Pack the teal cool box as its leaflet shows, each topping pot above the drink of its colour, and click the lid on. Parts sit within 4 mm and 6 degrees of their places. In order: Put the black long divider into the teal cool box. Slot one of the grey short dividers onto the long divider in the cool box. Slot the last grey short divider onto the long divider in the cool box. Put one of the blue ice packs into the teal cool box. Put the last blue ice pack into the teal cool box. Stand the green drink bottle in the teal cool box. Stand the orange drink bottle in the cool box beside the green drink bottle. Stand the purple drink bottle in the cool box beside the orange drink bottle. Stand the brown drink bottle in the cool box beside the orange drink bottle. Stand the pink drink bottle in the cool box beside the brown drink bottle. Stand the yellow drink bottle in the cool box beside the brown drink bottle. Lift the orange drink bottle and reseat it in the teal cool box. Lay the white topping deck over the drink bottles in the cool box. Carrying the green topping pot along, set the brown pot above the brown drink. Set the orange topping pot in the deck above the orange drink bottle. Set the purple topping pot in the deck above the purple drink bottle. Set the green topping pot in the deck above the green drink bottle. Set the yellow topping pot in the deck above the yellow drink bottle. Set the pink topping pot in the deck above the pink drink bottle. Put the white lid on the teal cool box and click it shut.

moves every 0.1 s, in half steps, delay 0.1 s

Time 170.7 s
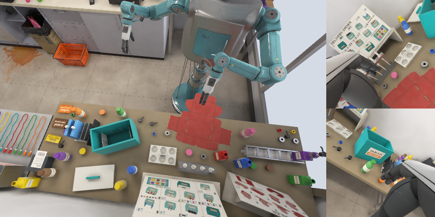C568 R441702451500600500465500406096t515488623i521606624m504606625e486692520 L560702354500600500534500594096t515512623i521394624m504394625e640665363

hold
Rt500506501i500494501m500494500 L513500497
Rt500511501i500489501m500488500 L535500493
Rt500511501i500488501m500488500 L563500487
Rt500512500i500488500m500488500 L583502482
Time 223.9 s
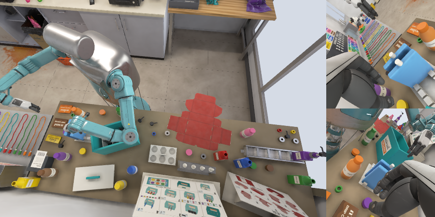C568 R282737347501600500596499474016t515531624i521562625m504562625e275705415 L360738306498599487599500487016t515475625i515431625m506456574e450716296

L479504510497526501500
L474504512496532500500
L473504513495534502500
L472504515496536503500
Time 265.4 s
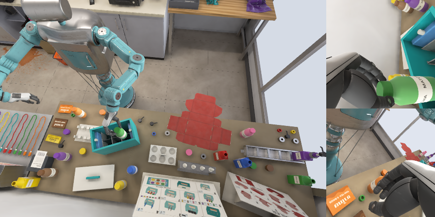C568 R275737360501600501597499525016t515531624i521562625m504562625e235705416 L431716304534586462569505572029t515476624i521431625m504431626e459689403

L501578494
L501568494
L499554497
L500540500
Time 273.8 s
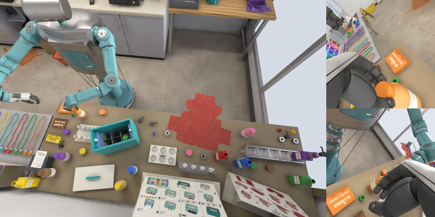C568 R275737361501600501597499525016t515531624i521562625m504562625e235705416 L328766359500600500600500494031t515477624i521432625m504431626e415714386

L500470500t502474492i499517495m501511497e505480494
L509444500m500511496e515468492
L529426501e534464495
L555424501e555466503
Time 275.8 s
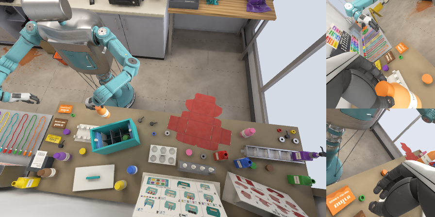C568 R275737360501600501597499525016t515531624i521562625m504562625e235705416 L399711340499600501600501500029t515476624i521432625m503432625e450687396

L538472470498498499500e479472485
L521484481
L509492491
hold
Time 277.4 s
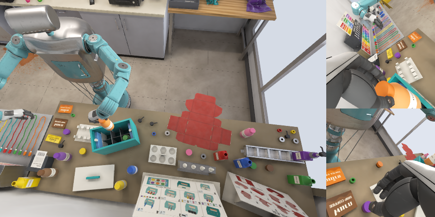C568 R274737332501600501593499536016t515531624i521562625m504562625e228705384 L411705317500600500599500512029t515476624i521432625m503432625e440681382

B501499501
B503498502
B504498503
B504497503
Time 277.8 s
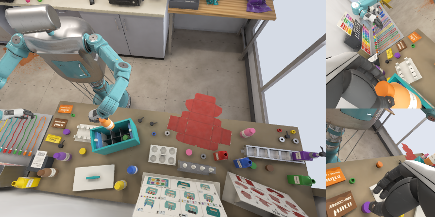C568 R274737332501600501593499536016t515531624i521562625m504562625e228705383 L412704318500600500599500512029t515476624i521432625m503432625e440681382

B505497504
B506497504
B507496504
B507496505
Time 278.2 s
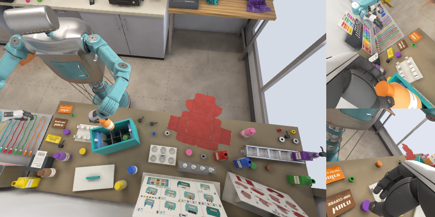C568 R274737330501600501593499537016t515531624i521562625m504562625e228705380 L412704317500600500599500513029t515476624i521432625m503432625e440681381

B508496505
B508496505
B508495506
B508495507
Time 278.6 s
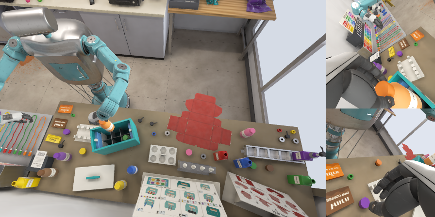C568 R274737325501600501592499538016t515531624i521562625m504562625e227705375 L412704314500600500599500515029t515476624i521432625m503432625e439681380

B509495506
B509495506
B509495506
B510495507
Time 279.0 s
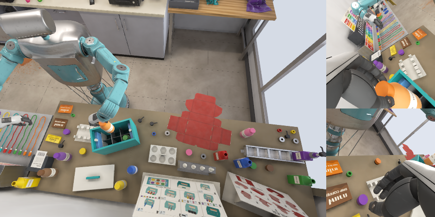C568 R274737320501600501592499540016t515531624i521562625m504562625e226705369 L413704312500600500599500516029t515476624i521432625m503432625e438681378

B510495507
B509495506
B509495506
B509495506
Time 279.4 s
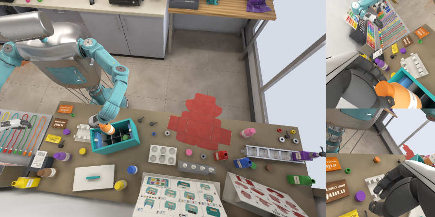C568 R275737315501600501591499542016t515531624i521562625m504562625e226705363 L413704310500600500598500518029t515476624i521432625m503432625e437681376

B508495506
B508496506
B508496506
B507496505
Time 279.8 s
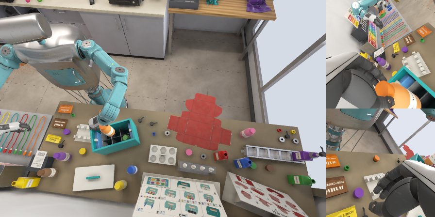C568 R275737310501600501590499543016t515531624i521562625m504562625e226705357 L414704308500600500598500520029t515476624i521432625m503432625e437681374

B506496504
B506496504
B506497504
B505498503
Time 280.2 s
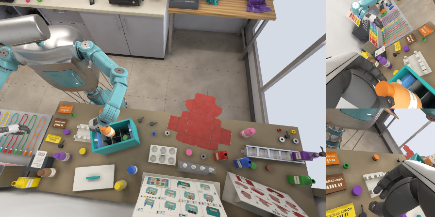C568 R276737307501600501590499545016t515531624i521562625m504562625e225705353 L414704306500600500598500521029t515476624i521432625m503432625e436681373

B504498503
B503498503
B502498502
B502499501
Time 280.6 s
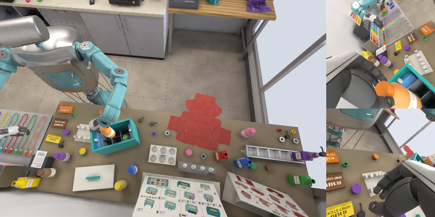C568 R276737304501600501589499546016t515531624i521562625m504562625e225705350 L415704305500600500597500523029t515476624i521432625m503432625e436681372

hold
hold
hold
hold
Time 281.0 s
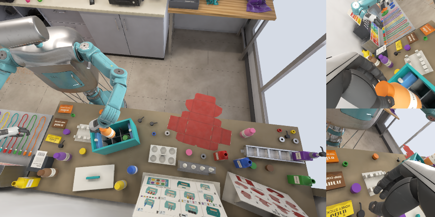C568 R276737304501600501589499546016t515531624i521562625m504562625e225705349 L415704304500600500597500523029t515476624i521432625m503432625e436681372

hold
hold
hold
hold
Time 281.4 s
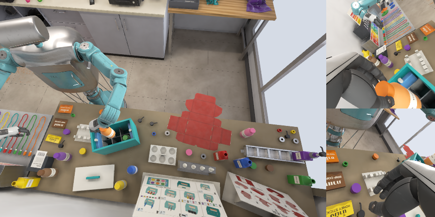C568 R276737304501600501589499546016t515531624i521562625m504562625e225705349 L415704304500600500597500523029t515476624i521432625m503432625e436681372

hold
hold
hold
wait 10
L501498494500494500500
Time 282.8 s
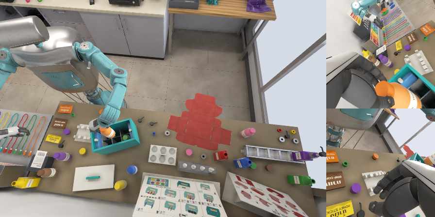C568 R276737304501600501589499546016t515531624i521562625m504562625e225705349 L414704304500600500597500523029t515476624i521432625m503432625e436681372

L503498486500488500500
L503500477500484500500m501510497
L503504477500480500500
L501514485499480497500
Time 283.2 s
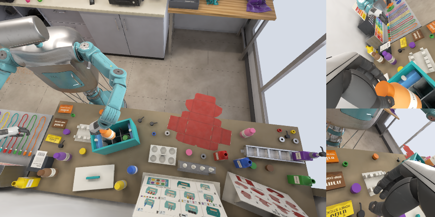C568 R276737304501600501589499546016t515531624i521562625m504562625e225705349 L415704301499600500595501531029t515476624i521432625m504432626e435681371

L501520494498480499500
L501518498500484500500
L502512501500490500500
L500506500
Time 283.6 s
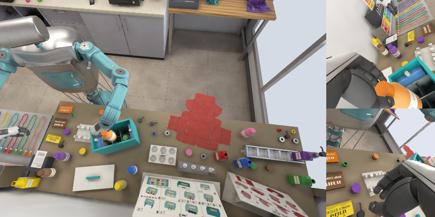C568 R276737304501600501589499546016t515531624i521562625m504562625e225705349 L415708300500600500590500543029t515476624i521432625m504432626e437684373

L500502500500498500500
hold
L499498502
hold
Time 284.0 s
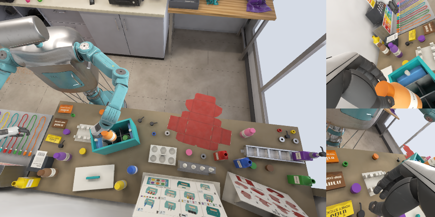C568 R276737304501600501589499546016t515531624i521562625m504562625e225705349 L415709300500600500590500545029t515476624i521432625m504432626e438684374

hold
hold
hold
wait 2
L498520499
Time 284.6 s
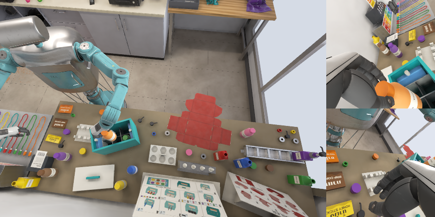C568 R276737304501600501589499546016t515531624i521562625m504562625e225705349 L415709300500600500590500544029t515476624i521432625m504432626e438684374

L497546496
L500570496498500499500
L501580494
L501578494
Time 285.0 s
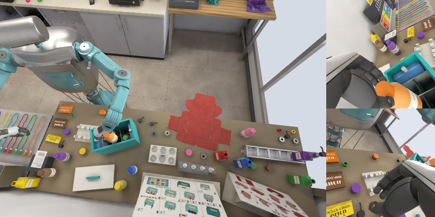C568 R276737304501600501589499546016t515531624i521562625m504562625e225705349 L415720299501600500590500544029t515476624i521432625m504432626e439689375

L501568494e500524504
L500552496e500518504
L501540498e501512503
L500534500
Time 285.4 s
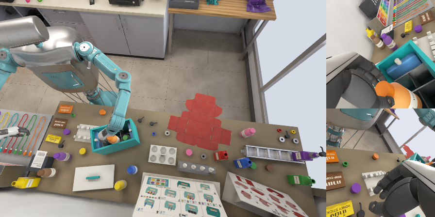C568 R276737304501600501589499546016t515531624i521562625m504562625e225705349 L415734298501600499590500544029t515476624i521432625m504432626e439694375

L502536501
L500552500
L500568500
L499580502
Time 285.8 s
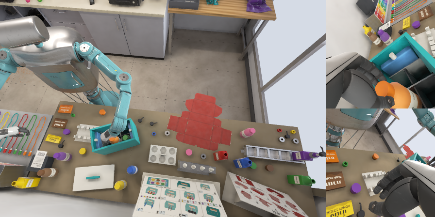C568 R276737304501600501589499546016t515531624i521562625m504562625e225705349 L415744298501600500590500544029t515476624i521432625m504432626e438698376

L499580502
L500566500
L500546500
L500532500
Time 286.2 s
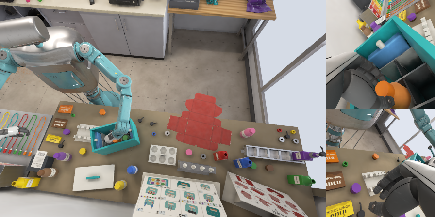C568 R276737304501600501589499546016t515531624i521562625m504562625e225705349 L416759298500600500590500544029t515476624i521432625m504432626e437705376

L497524501
L500512500
hold
hold
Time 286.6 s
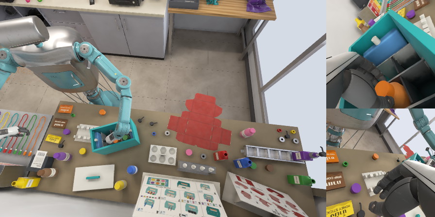C568 R276737304501600501589499546016t515531624i521562625m504562625e225705349 L415763298500600499590500544029t515476624i521432625m504432626e436707376

hold
L500506500t501486497i499509498m501505499
Lt499500500i500501500m500501500
Lt500501500i500499500m500499500
Lt500501500i500498500m500498500
L502506501t500501500i500498500m500497500
Lt500502500i500497500m500497500
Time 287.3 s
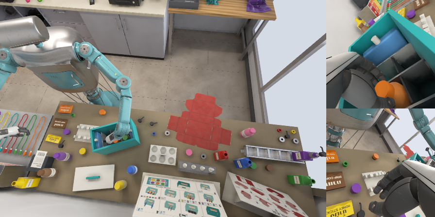C568 R276737304501600501589499546016t515531624i521562625m504562625e225705349 L415763298501600499590500544033t515478625i521431625m504430626e435707376

Lt500505500i500494500m500495500
Lt500504500i500495500
Lt500502500i500497500m500497499
Lm500499499
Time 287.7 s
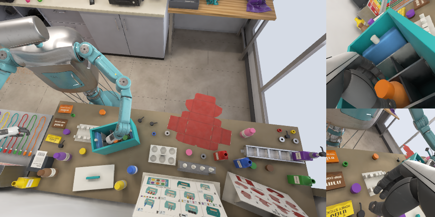C568 R276737304501600501589499546016t515531624i521562625m504562625e225705349 L415763298501600499590500544042t515482625i521425626m504425626e435708376

Lt500499500
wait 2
L500476500
L500450500
L500424500e514462503
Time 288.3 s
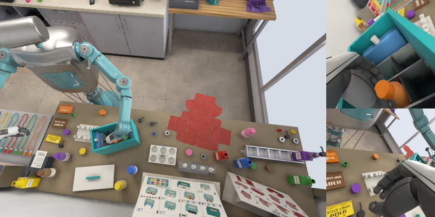C568 R276737304501600501589499546016t515531624i521562625m504562625e225705349 L415762298501600500590500544042t515482625i521424626m504424625e436707376

L496412500
L480410495496502498500
L457424492493506496500
L427454485488508496500
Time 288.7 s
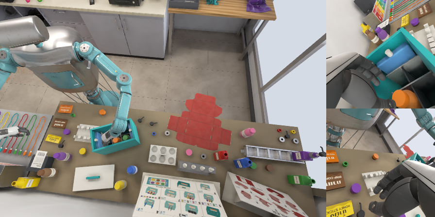C568 R276737304501600501589499546016t515531624i521562625m504562625e225705349 L414745297501600498590500544042t515482625i521424626m504424625e438700376

L403482478487510495500
L392498475485510495500
L389500475484508496500e472502470
L390502478486508497500e469502469
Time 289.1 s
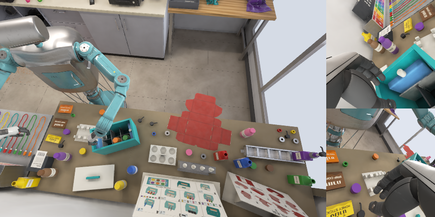C568 R276737304501600501589499546016t515531624i521562625m504562625e225705349 L396739293505599489592500538042t515482625i521424626m504424625e435699373

L391500476486510497500e462504465
L391502476486510497500e455506461
L391502476486508497500e451504464
L393502477486508497500e445504463
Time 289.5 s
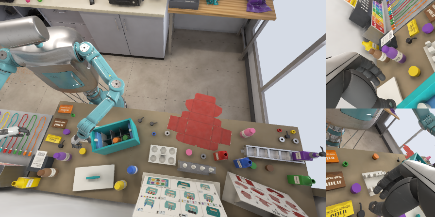C568 R276737304501600501589499546016t515531624i521562625m504562625e225705349 L373739288506598479595501532042t515482625i521424626m504424625e427700365

L393502477486508497500e440504463
L392502475485508499500e438502464
L392502475485510499500
L391502476483510498500
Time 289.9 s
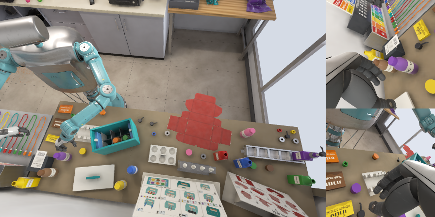C568 R276737304501600501589499546016t515531624i521562625m504562625e225705349 L353739283506595470596502527042t515482625i521424626m504424625e415700357

L393504477483508498500
L397516477483508498500
L403534478483510498500
L427562485482510500500
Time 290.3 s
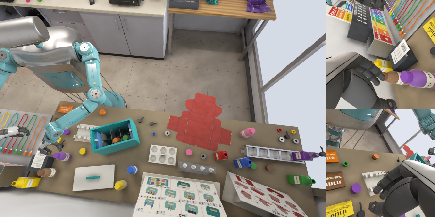C568 R276737304501600501589499546016t515531624i521562625m504562625e225705349 L328741277505590457598504520042t515482625i521424626m504424625e398701352

L453582492482510500500
L479578496487508500500e482538509
L492558498491506500500
L500532500
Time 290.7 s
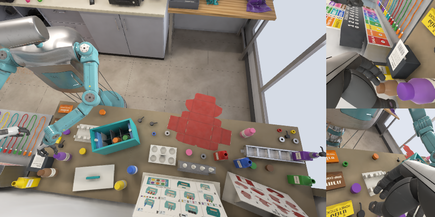C568 R276737304501600501589499546016t515531624i521562625m504562625e225705349 L316753275503586448599505513042t515482625i521424626m504424625e388709352

L499512502497500501500
hold
hold
hold
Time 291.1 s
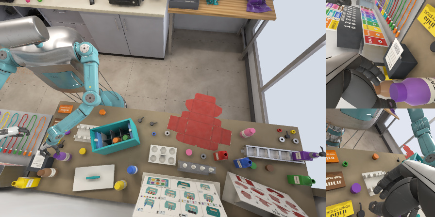C568 R276737304501600501589499546016t515531624i521562625m504562625e225705349 L316759275502584445599505511042t515482625i521424626m504424625e388711353

L503516499t500503500i500497500m500497500
L505532498
L503538499
L501530498
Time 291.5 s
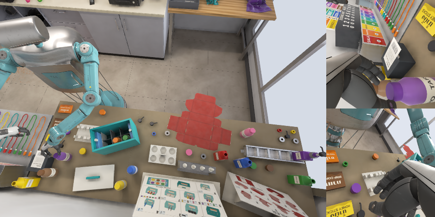C568 R276737304501600501589499546016t515531624i521562625m504562625e225705349 L316762274502584445599505511046t515484625i521422626m504422625e388713353

L500518500
hold
hold
L500500500
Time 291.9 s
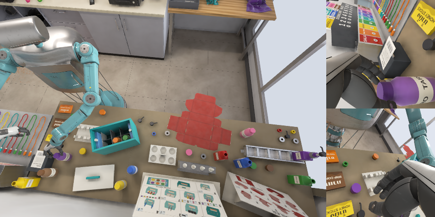C568 R276737304501600501589499546016t515531624i521562625m504562625e225705349 L316766274502584445599506511048t515484625i521422626m504421625e387715354

hold
Lt500494500i500505500m500505500
hold
Lt500494500i500505500m500505500
Lt500495500i500506500m500505500
Lt500495500i500506500m500505500
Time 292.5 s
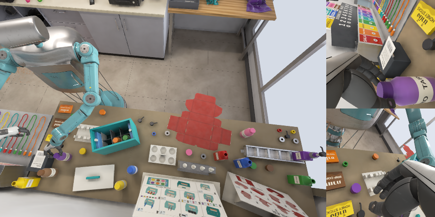C568 R276737304501600501589499546016t515531624i521562625m504562625e225705349 L316766274502584445599505511038t515479625i521426626m504426625e387715354

Lt500501500i500506500m500505500
Lt500498500i500501500m501500500
Lt501487497i499506498m500502499
Lt502477494i499511497m500505498
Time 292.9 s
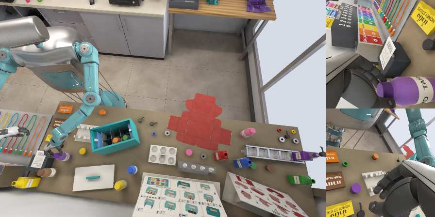C568 R276737304501600501589499546016t515531624i521562625m504562625e225705349 L316766274502584445599506511034t515479625i521431626m504430625e387715354

Lt502472491i499516495m500508497
L500490500i499517495
L500468500i499518495m500510497
L504440506500506500500
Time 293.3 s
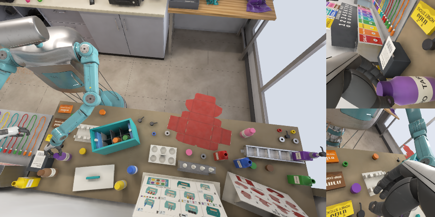C568 R276737304501600501589499546016t515531624i521562625m504562625e225705349 L317766274502584446599505511030t515475624i521431625m504430625e387714354

L509420518500516500500
L520410532502524501500
L529406548503530499500
L536406561503532499500e572460507
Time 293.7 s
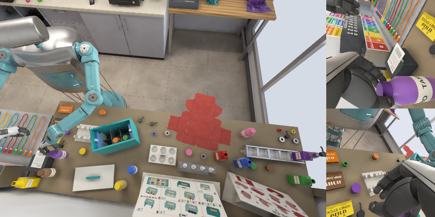C568 R276737304501600501589499546016t515531624i521562625m504562625e225705349 L318751278496584446600505502030t515475624i521431625m503430625e394709353

L538408566503532499500e568462512
L538410566504532500500e560466515
L538410566504532500500e552466513
L538410566504532500500e546462512
